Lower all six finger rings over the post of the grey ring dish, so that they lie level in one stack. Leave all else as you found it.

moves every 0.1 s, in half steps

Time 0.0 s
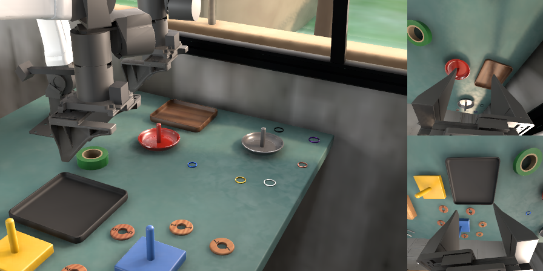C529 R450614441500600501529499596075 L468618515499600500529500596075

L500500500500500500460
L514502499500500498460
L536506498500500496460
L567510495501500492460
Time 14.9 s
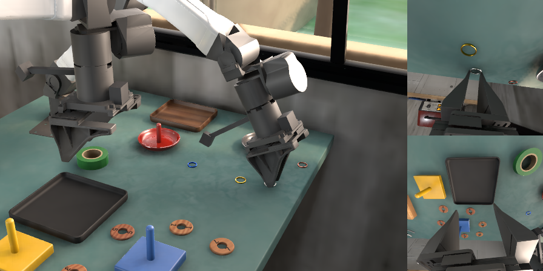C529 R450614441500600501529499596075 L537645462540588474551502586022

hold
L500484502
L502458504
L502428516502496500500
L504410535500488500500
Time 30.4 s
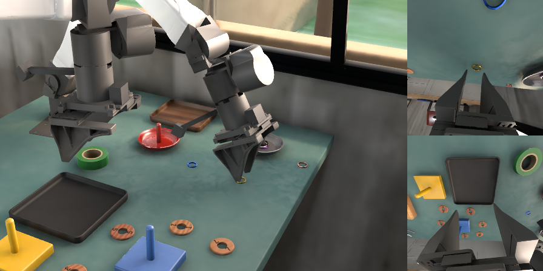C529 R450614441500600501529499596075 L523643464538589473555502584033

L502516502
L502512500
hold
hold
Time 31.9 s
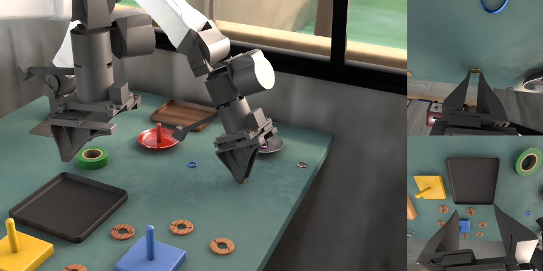C529 R450614441500600501529499596075 L523644464538589473555502584020

L507422515500494500500
L513408533500486500500
L527422565500476500500
L538450594500472500500
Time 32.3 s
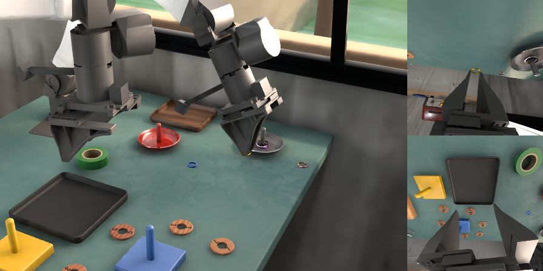C529 R450614441500600501529499596075 L525630470540588476548503587020

L543478607502472500500
L544492603502474498500
L537498590500478498500
L528500575500484498500
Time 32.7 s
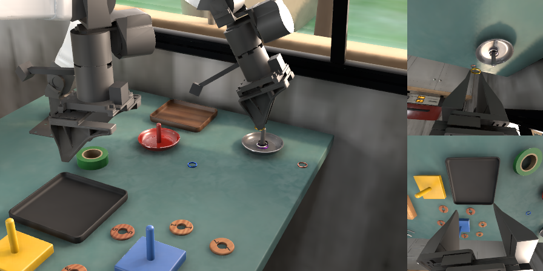C529 R450615441500600501529499596075 L533628488543589483533502594020

L519510552500490500500
L513518533
L507516515500498500500
hold
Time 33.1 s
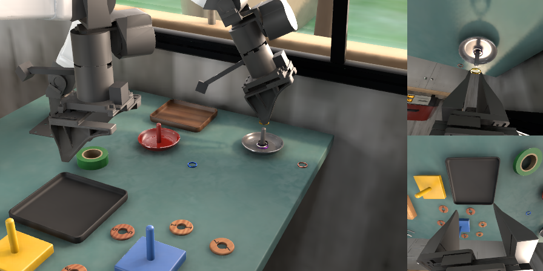C529 R450614441500600501529499596075 L536630496544589486528502596020

L502504502
hold
L500506498
L500514498
L500522500
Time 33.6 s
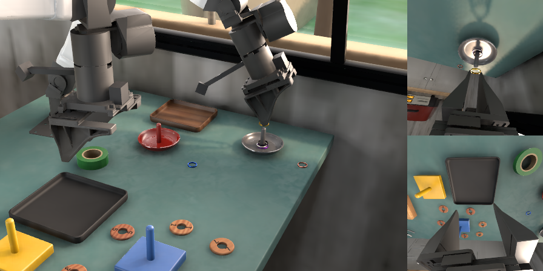C529 R450614441500600501529499596075 L536631496544589486528502596020

L500528500
L502530500
L502532500
L502530498
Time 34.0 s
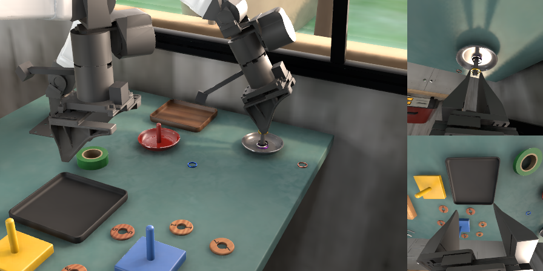C529 R450614441500600501529499596075 L536636496544589486528502596020

L502528498
L502524500
L502520500
L502516498
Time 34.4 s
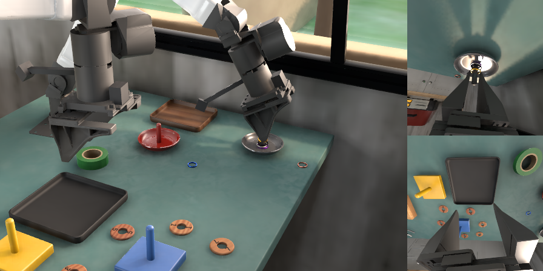C529 R450614441500600501529499596075 L536640496544589486528502596020

hold
hold
L500504500
hold
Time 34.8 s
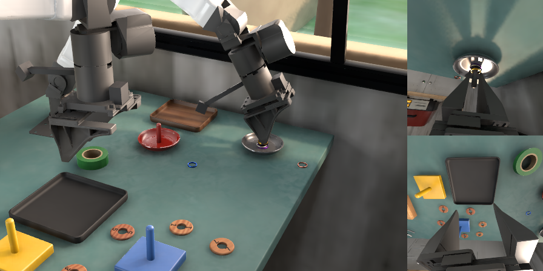C529 R450614441500600501529499596075 L536641496544589486528502596020

L500502500
L502500500500502500500
L502498498500502500511
hold
hold
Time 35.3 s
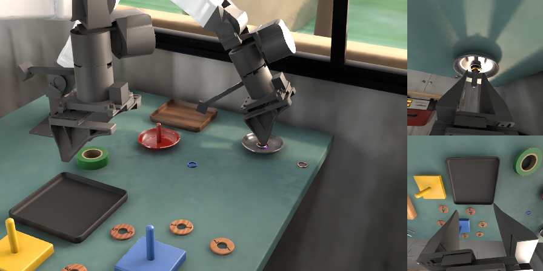C529 R450614441500600501529499596075 L536641496544588486528502596031

hold
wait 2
L498482502
L500462500500502500500
L513442487498504498500
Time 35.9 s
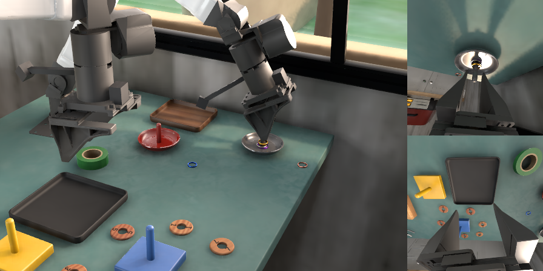C529 R450614441500600501529499596075 L536637496544588485529502596031

L533434471498506496506
L555450451497506494500
L565478434497508494500
L565512432497508494500
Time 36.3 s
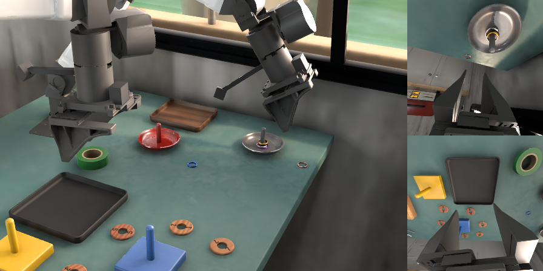C529 R450614441500600501529499596075 L547629487548586482533502594037

L558534442499506494500
L541552458498504496500
L527556477498504496500
L515552488
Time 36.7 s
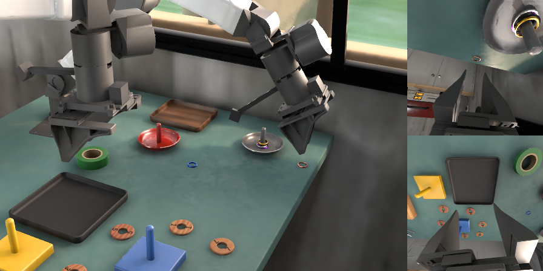C529 R450614441500600501529499596075 L554638480550584479536502593037

L509544493
L504528496
hold
hold
hold
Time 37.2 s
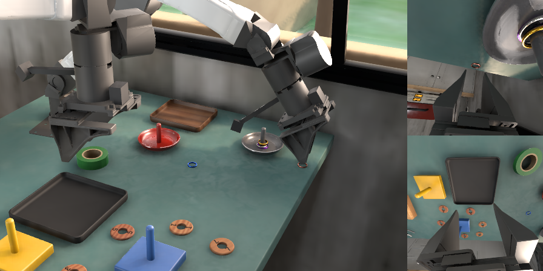C529 R450615441500600501529499596075 L555642479550584479536502593037

L500512498500500500496
L502518498
L502518498
L502514498
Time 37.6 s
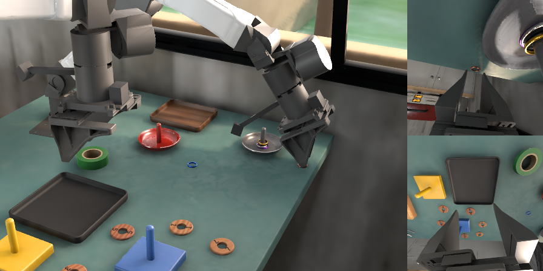C529 R450614441500600501529499596075 L555644479550584479536502593033

L500510498
hold
hold
hold
L500504500500500500489
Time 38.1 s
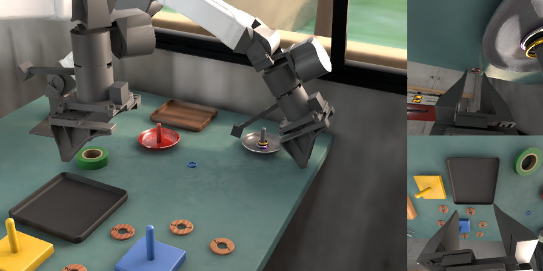C529 R450614441500600501529499596075 L555645479550584479536502593033

hold
hold
L502502498
L502502498500500500494
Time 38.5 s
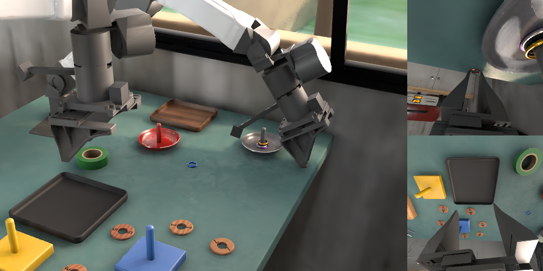C529 R450615441500600501529499596075 L555645479550584479536502593019

hold
hold
hold
L500482498500500500495
L500462500
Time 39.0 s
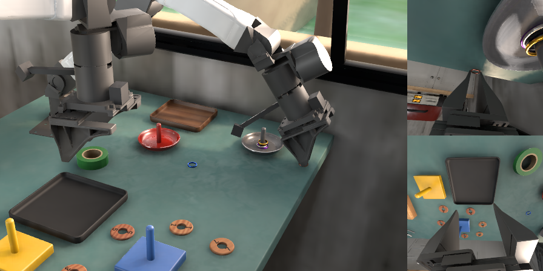C529 R450615441500600501529499596075 L555643479550584479536502593019

L494436503500498500500
L485418510500496500500
L465420529500492498500
L445438547500492498500
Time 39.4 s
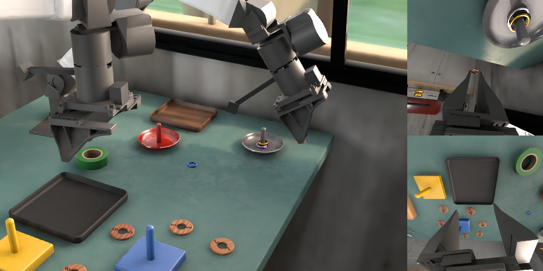C529 R450615441500600501529499596075 L551630482551584481533502594019

L433464561500492500500
L437482562500492500500
L442496554500494500500
L449504547500496500500
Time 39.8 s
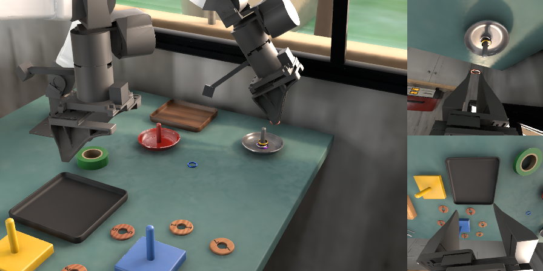C529 R450615441500600501529499596075 L540627493552584483529502596019

L465512530
L480520516
L493516507
hold
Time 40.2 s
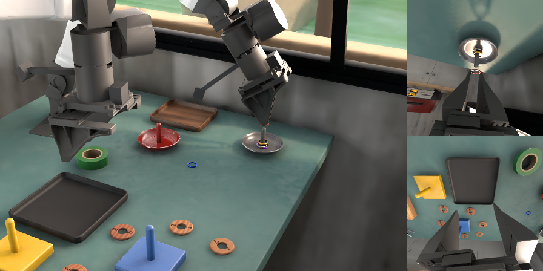C529 R450615441500600501529499596075 L536631496551584484528502596019

hold
hold
L502508498
L502520500
L502530500
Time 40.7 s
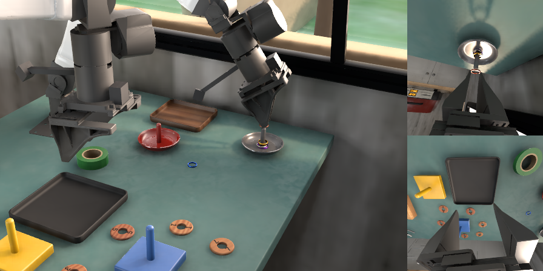C529 R450614441500600501529499596075 L536632496552584484528501596019

L500534498500500500500
L500532498
L500530500
L502526498
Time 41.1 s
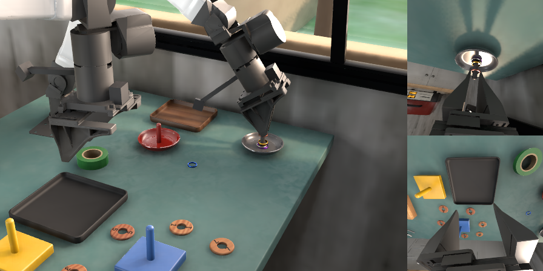C529 R450615441500600501529499596075 L536638496551584484528501596019

L502520500
L502512500
hold
hold
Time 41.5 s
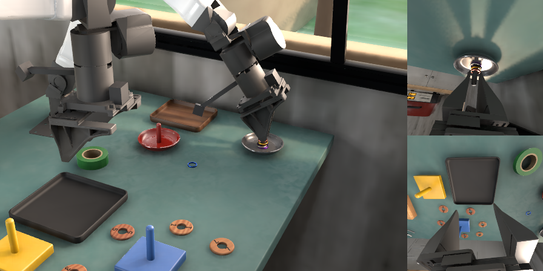C529 R450615441500600501529499596075 L536640496551584483528501596019

hold
hold
L502504500498498500511
hold
L500502498500500500500
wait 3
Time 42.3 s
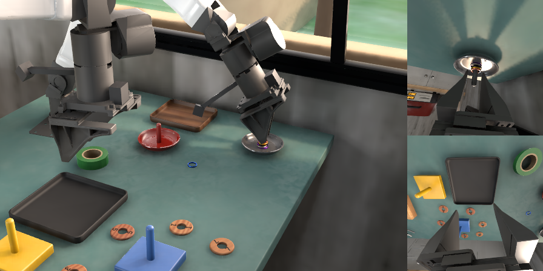C529 R450615441500600501529499596075 L536640496551584483528502596030

L502480502
L498456500500502500500
L479436488500508502500
L452434475502512502505
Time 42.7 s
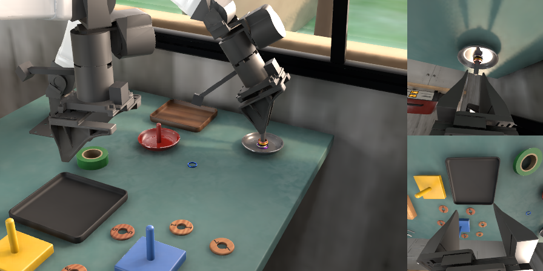C529 R450615441500600501529499596075 L534633495551584482530502595030

L422452460502518504500
L401476451503522506500
L387492448503524508500
L385500446503526506500
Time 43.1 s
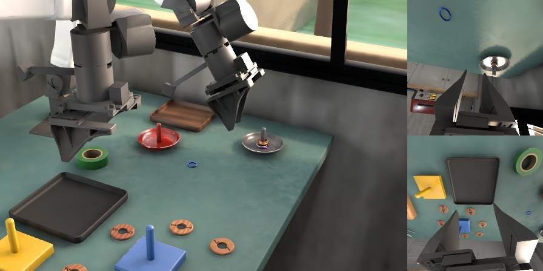C529 R450614441500600501529499596075 L516628486545586477543502590035

L393516447503524506500
L406534452503520506500
L431550467504514504500
L458558482502510502500
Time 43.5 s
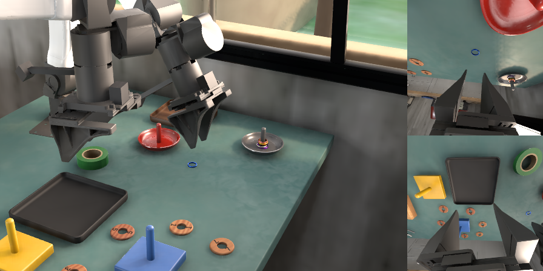C529 R450614441500600501529499596075 L500635478538588473554502584035

L479554492502506500500
L490544495500504500500
L498528498
hold
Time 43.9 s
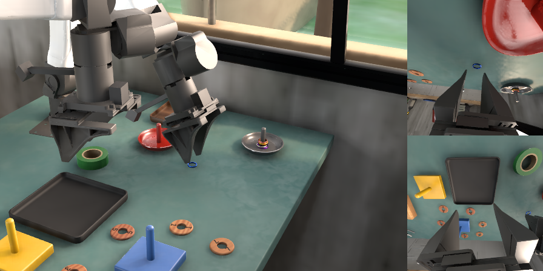C529 R450615441500600501529499596075 L498642477538588472556502583035

hold
L500502500
L500502500500500500496
L500508500
L500514500
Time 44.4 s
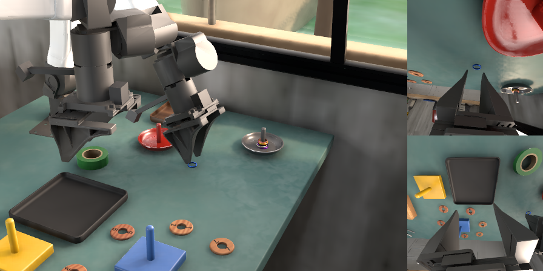C529 R450615441500600501529499596075 L498642477538588472556502583031

L500516500500502500500
L502514500
hold
L500504498
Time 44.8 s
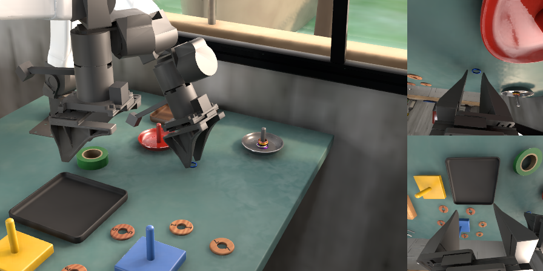C529 R450615441500600501529499596075 L498645477537589472556502583031

L500502498
hold
L500502498500500500490
hold
L502500500
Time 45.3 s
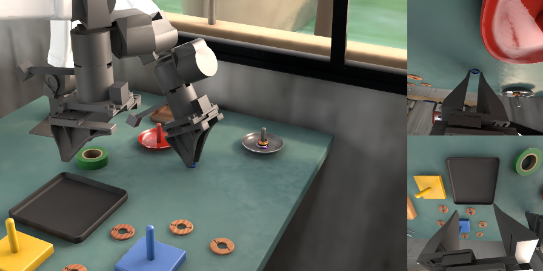C529 R450615441500600501529499596075 L498645477537589473556502583021

L502500500
L502500500500500500494
hold
L500500498500500500495
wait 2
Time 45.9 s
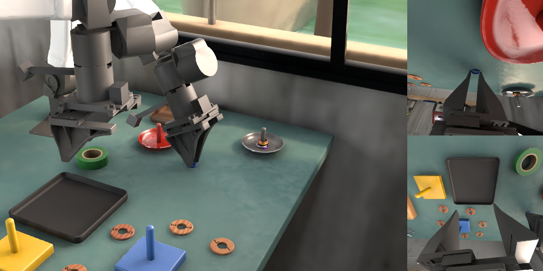C529 R450615441500600501529499596075 L498645477537589473556502583018

L500482502
L502458504
L511428509500496500500
L526412517500490500500
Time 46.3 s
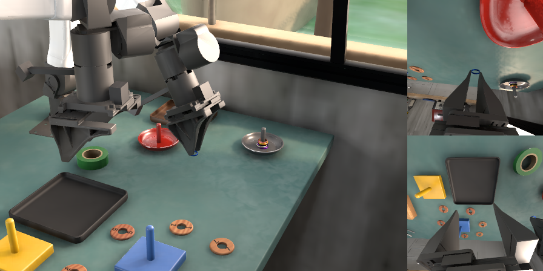C529 R450615441500600501529499596075 L500636478538589473555502584018

L553424530500484500500
L576448542500478500500
L593478552500474500500
L597498554500474500500
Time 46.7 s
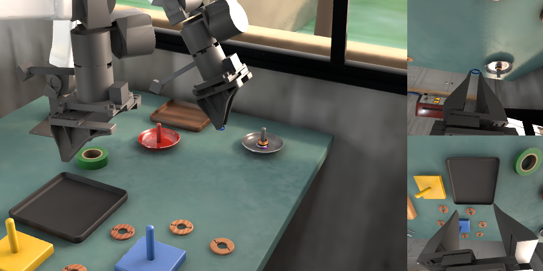C529 R450615441500600501529499596075 L514627486542588479542502591018

L597504550500476502500
L594502544500480502500
L582500539500484500500
L567504533500488500500
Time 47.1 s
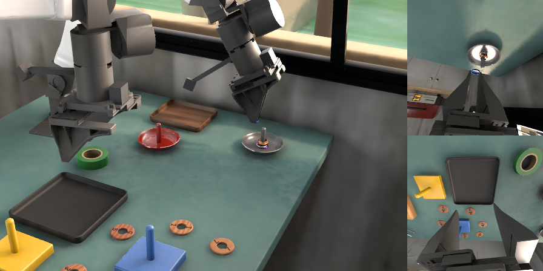C529 R450615441500600501529499596075 L531627494545588484531502595018

L546514525500492502500
L527524515
L509520507
L504510500
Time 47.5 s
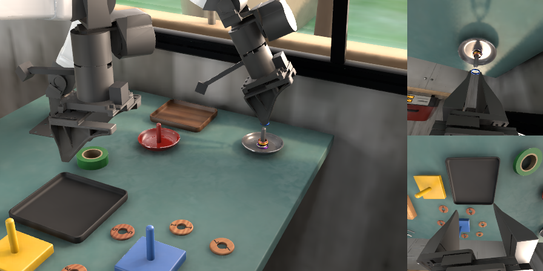C529 R450615441500600501529499596075 L536630496544589485528502596018

L502504498
hold
L502504498
L500514498
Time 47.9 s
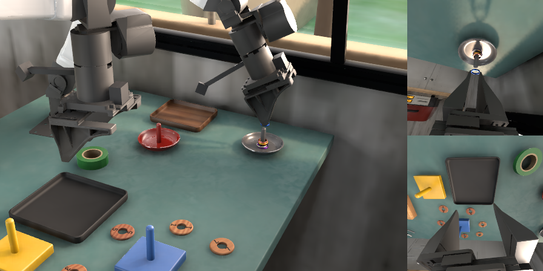C529 R450615441500600501529499596075 L536631496544589486528502596018

L498524498
L498532500
L500532502
L500530500
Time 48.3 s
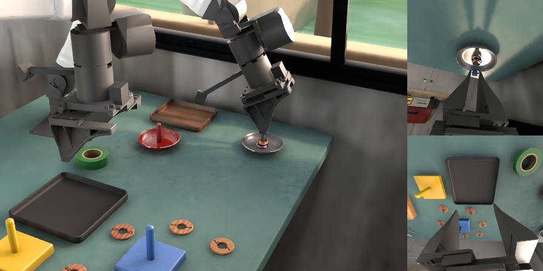C529 R450615441500600501529499596075 L535636496544589485528502596018

L500526498
L500522498
L500516498
hold
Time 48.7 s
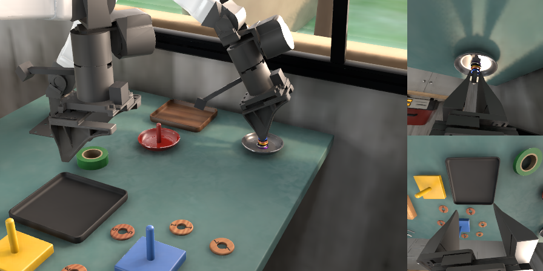C529 R450615441500600501529499596075 L535639496544589485528502596018

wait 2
L502502498
L502502498500502500511
L504500498
hold
